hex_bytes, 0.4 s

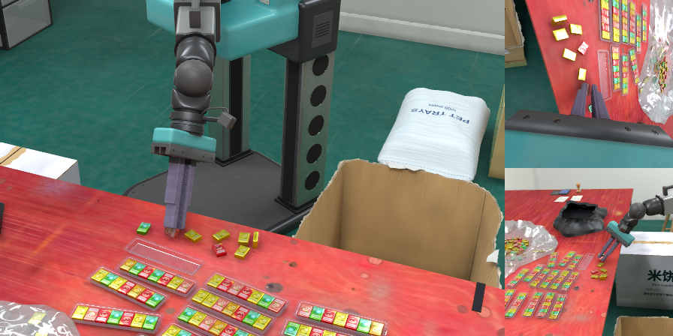R -130 807 1074, -11 80 -58, -59 -53 -61, 12. Camera 833, 1 54 84, 100 -2 0

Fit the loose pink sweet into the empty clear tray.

81F7FC7B78377FC810E05
